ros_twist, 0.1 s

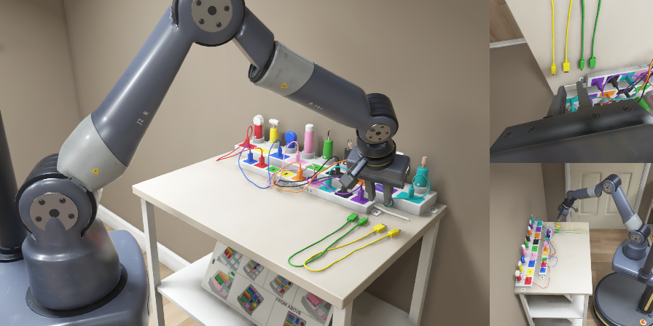R 668 9 87, 38 30 -88, -61 79 1, 23. Base. Camera 151 -653 481, 29 88 -37, 95 -31 0

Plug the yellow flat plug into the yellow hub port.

twist: {linear: {x: -0.011, y: -0.006, z: -0.075}, angular: {x: 0.20, y: -0.36, z: -0.61}}
gripper: {position: 0.023}
cmd_vel: {linear: {x: 0.000, y: 0.000}, angular: {z: 0.00}}
